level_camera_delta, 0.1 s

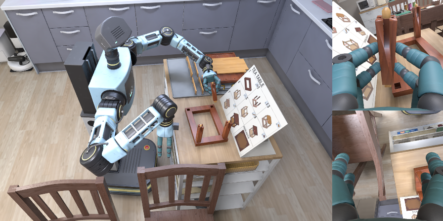R -7 839 562, 0 100 0, 6 0 100, 112, tips 19 -66 131, 19 66 131, -19 66 131, -19 -66 131. L 267 933 975, 10 11 -99, -96 27 -7, 17, tips 19 16 130, 19 -18 130, -19 -17 131, -19 17 130. Base. Camera 1076, 0 75 66, 100 0 0

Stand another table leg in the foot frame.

R500500500500500500500 L504512488499490528486t500477489i501537477m500536478r500465479 B500500500
